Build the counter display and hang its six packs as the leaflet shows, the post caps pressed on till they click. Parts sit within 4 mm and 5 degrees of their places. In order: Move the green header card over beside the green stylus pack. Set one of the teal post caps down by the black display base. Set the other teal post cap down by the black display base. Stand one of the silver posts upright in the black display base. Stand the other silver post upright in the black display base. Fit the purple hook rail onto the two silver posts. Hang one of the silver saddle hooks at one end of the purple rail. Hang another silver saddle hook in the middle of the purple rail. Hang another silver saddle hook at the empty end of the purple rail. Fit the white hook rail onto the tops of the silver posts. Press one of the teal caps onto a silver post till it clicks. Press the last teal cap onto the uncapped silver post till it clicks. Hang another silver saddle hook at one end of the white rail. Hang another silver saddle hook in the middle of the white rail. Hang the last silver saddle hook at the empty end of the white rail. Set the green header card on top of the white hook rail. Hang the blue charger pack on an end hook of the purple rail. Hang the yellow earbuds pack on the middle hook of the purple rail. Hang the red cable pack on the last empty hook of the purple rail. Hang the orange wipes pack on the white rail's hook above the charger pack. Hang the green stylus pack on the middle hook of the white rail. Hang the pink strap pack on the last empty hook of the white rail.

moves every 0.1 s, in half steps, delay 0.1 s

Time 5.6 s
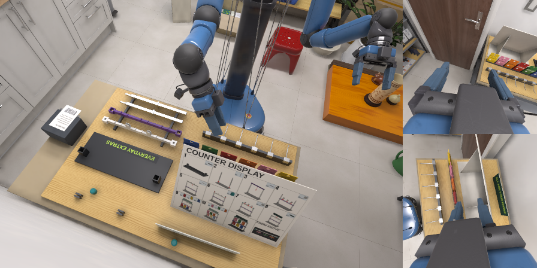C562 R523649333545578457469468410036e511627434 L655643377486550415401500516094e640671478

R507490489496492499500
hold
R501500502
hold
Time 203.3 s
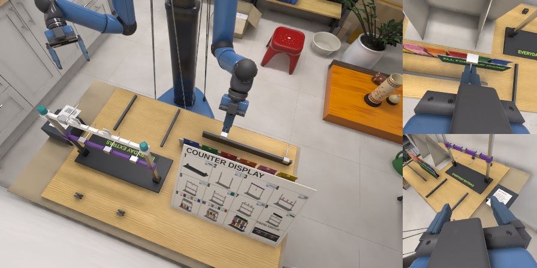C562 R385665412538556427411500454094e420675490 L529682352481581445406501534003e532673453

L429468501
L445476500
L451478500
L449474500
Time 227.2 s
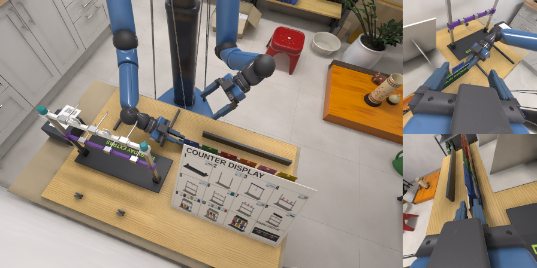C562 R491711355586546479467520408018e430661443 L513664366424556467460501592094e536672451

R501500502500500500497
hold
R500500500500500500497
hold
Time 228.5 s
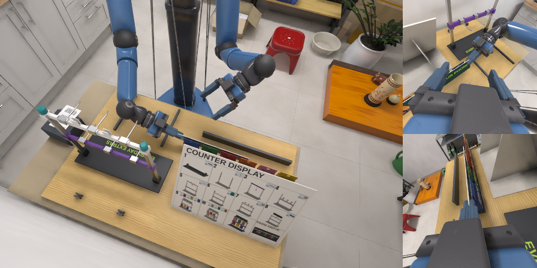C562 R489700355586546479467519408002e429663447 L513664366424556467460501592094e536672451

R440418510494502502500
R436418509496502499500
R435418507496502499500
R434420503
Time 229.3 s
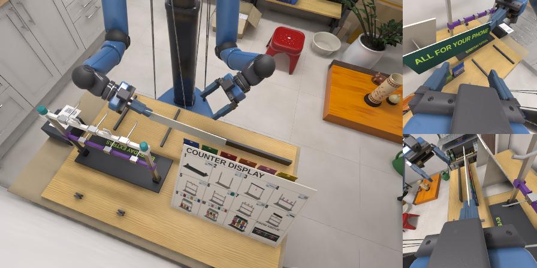C562 R462665358585546474464514408002e419664449 L513664366424556467460501592094e536672451

R442436496
R454452496498500501500
R463462496
R458458495
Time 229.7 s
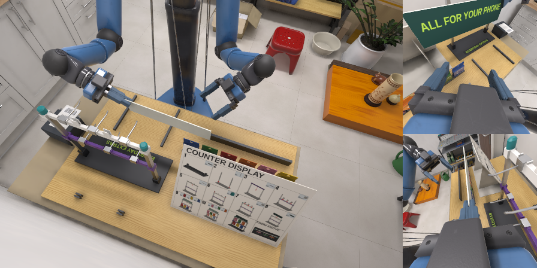C562 R449651358585546473464512408002e413661443 L513664366424556467460501592094e536672451

R447448493
R434440491498498501500
R424434488496498501500
R420434483496500501500
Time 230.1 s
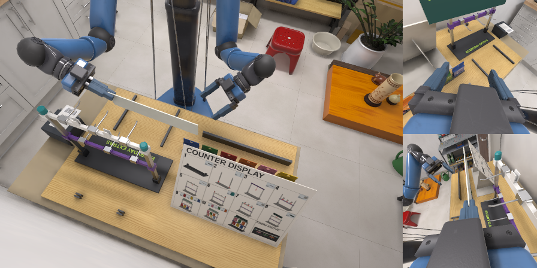C562 R437640356584546473464512407002e407655437 L513664366424556467460501592094e536672451

R418438477496500501500
R418444469494500502500
R418452462492498503500
R416462457492498503500
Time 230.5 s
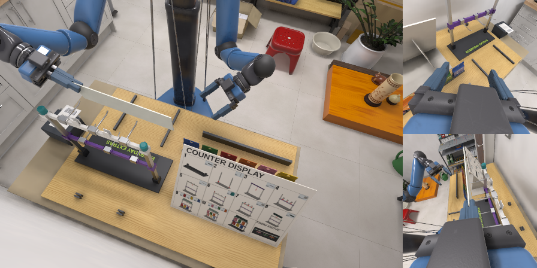C562 R419627352584546472465508407002e396644429 L513664366424556467460501592094e536672451

R419470453492498503500
R433482459493500504500
R452496470495500504500
R473512484496500501500
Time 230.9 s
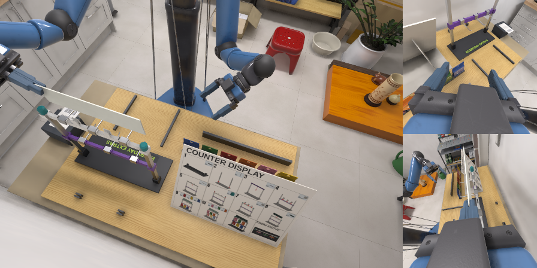C562 R401620342584547471467502406002e386629422 L513664366424556467460501592094e536672451

R489520493
R497514499
R500504500
hold
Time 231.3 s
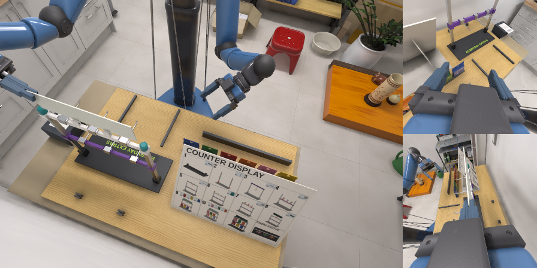C562 R397623340583547471467501406002e384627422 L513664366424556467460501592094e536672451

hold
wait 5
R500502500502500499500
R502506499
R502508499504500499500
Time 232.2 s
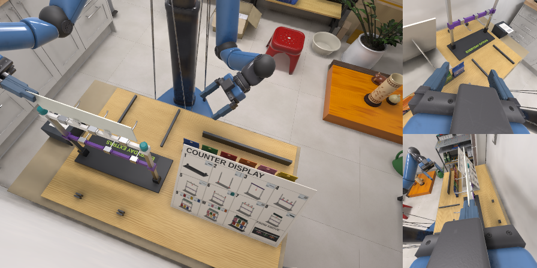C562 R397624340583547471467501406002e384627422 L513664366424556467460501592094e536672451

R500510500
R500510500502500499500
R500510500502500499500
R500508500503500497500
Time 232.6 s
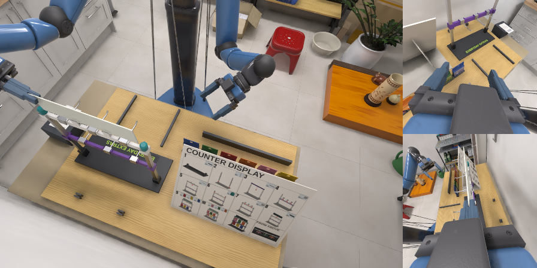C562 R397626340584547472467504406002e384627422 L513664366424556467460501592094e536672451

R499508498
R499508498502500499500
R500508500502500499500
R500506500502500499500
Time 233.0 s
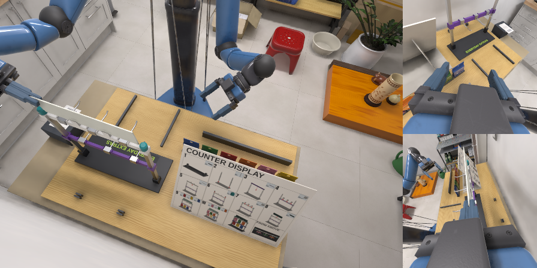C562 R397628339584547473467506406002e384627421 L513664366424556467460501592094e536672451

R500506500502500499500
R500504500
R500504500502500499500
hold
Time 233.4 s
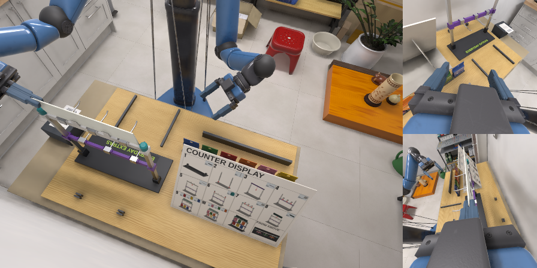C562 R397629339584547474467507406002e384627421 L513664366424556467460501592094e536672451

hold
hold
hold
hold
R500500500500500500520
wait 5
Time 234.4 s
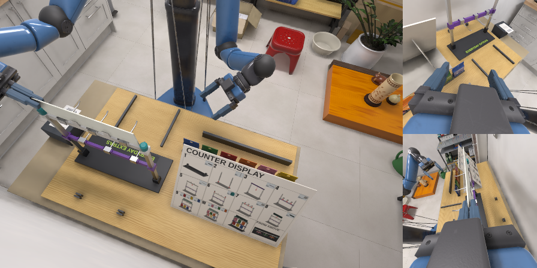C562 R397630339585547474467508406013e384626421 L513664366424556467460501592094e536672451

R501498502
hold
R500492500 L500504500500498500494
R501478497 L497510499500492500500
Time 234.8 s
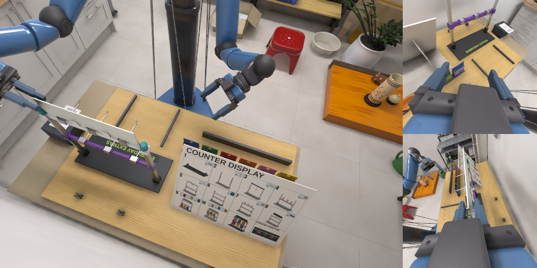C562 R397630339585547474467508406022e384626421 L513664366424556467460501592094e536672451

R500464500 L492522496502484499500
R497456505500502500500 L489534491501476497494
R489464518499506498500 L487544492501470497494
R481486538499510496500 L485550492501466497494
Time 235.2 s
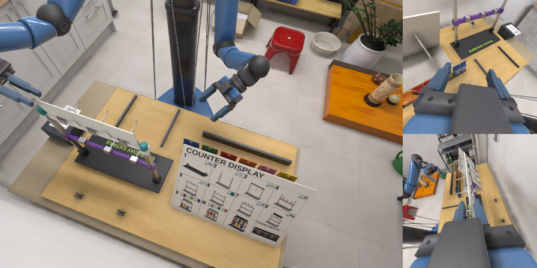C562 R397623339584547473466508406022e384624420 L512670364429557459450500587085e534674456

R474512560497514497500 L485554492501464497494
R467526577497520497500 L485554492502464499494
R468536587497524499500 L485554492504464499496
R474544587498526501500 L487554492503464497500
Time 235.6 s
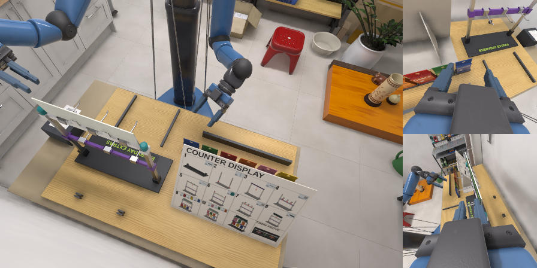C562 R392624351581545463456507411022e382638431 L508681362443559442429500570073e530675470

R483544575499526503500 L487554492501464497500
R489538561499522504500 L487556492502462499500
R494532546502518506500 L488556489502466499500
R498528537502514506500 L487552481501472497500
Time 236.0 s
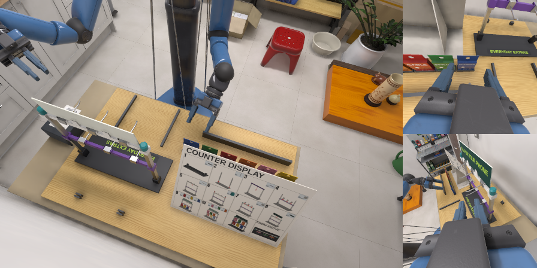C562 R388633368572546447439504421022e386655448 L505694360462561430412500548072e529675479

R495534542502516506500 L488544477501482497500
R494546557502520506500 L488530477502492499500
R495554573502522506540 L493516485
R494556582502524506540 L498504494500498500500
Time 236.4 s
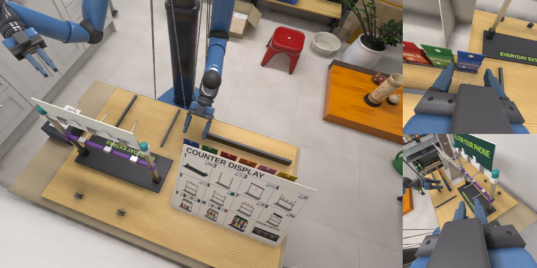C562 R387641378562550439428503430022e392663459 L502704356473562426406500534072e530675478

R495558586504524505540
R495560586504522505540
R496560582504518505540
R496556575503516503540
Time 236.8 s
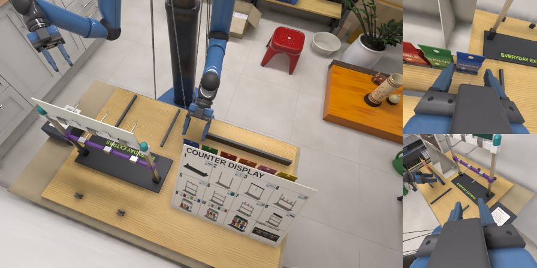C562 R386654397547553430417501445046e406673478 L502704355474562426406500534072e530675477

R495546561503514503534
R496530539503508501500
R499516522503504501500
hold
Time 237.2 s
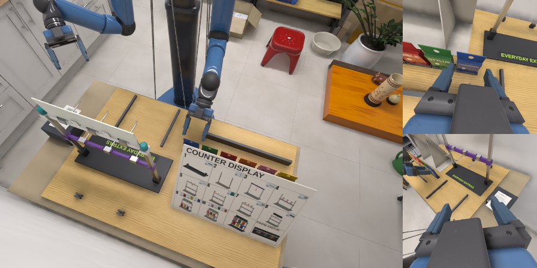C562 R385664411539555426411500454094e419675489 L502704355474562426406500534072e530675477

hold
hold
L497506492
L495512485500502500500
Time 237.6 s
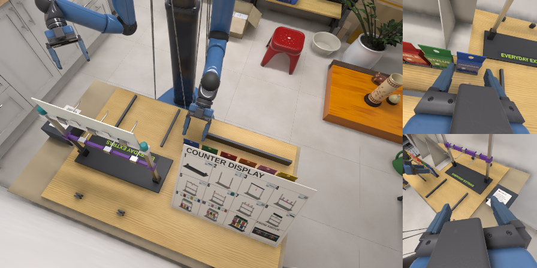C562 R385665412538556426411500454094e420675490 L502704355474562426406500534072e530675477

L494516481
L495516479
L493516479
R500500500 L494514481
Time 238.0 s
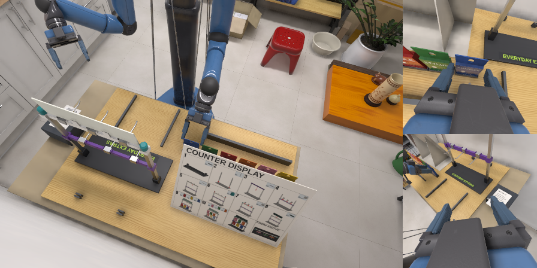C562 R385664412538556426411500454094e420675490 L501707351473562426406500534072e529675473

L495512485
L494510489
L496506493
L499502498
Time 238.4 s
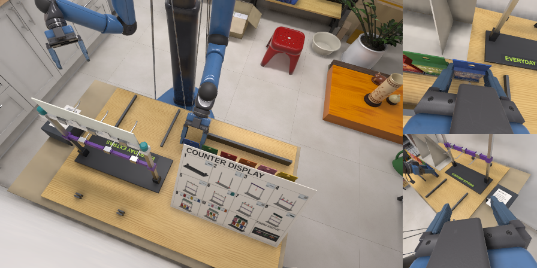C562 R385665411538556426411500454094e420675490 L499710347473562426406500534072e529675470

hold
L501498502500500500497
L500498500500500500496
L500500500
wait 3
